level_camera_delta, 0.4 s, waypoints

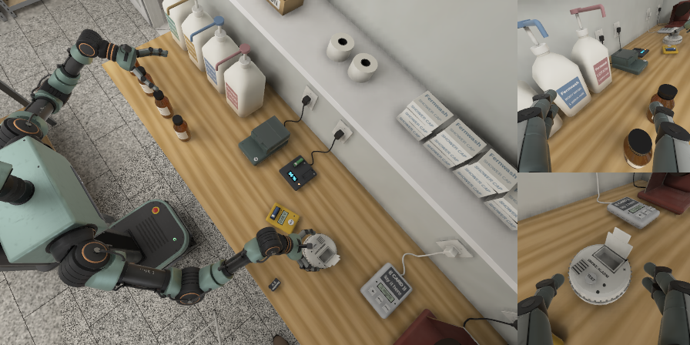R 257 974 40, 76 64 -9, -5 -7 -100, 113, tips 0 -66 146, 12 64 147, -12 64 147. L -346 819 710, 90 44 -7, -18 22 -96, 126, tips 0 75 145, 12 -74 147, -12 -74 147. Camera 1054, 5 94 33, 100 -6 0

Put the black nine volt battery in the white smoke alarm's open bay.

R425490442493523498474t500511500i500483500m500482500 L500500500500500501500
